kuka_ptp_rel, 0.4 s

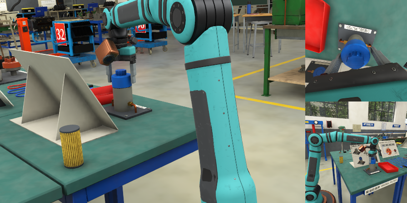R joints 17 7 89 0 83 -131, 705 -197 127, 0 0 -100, -92 -40 0, 86. Base. Camera -379 616 423, 72 -64 -28, -67 -74 -6

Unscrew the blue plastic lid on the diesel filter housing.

PTP_REL {A1 -0.11, A2 -0.04, A3 0.10, A4 -0.40, A5 -0.05, A6 47.07}
